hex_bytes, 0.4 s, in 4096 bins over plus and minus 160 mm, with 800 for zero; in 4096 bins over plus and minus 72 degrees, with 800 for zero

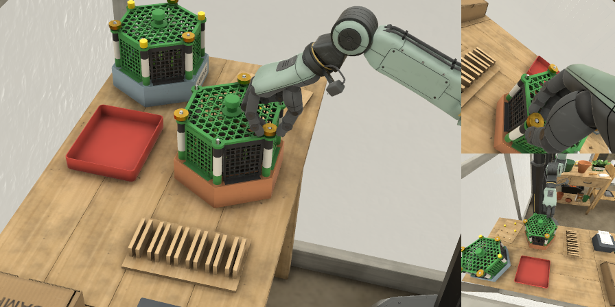R 101 850 1033, -2 100 0, -97 -2 25, 21, tips 19 36 148, 31 75 149, 8 77 150, -13 51 68. Camera 1038, 2 67 75, 100 -3 0

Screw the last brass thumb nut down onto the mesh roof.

8068018018037F4AAEF2E8067E680D80681C80C800800800800800800
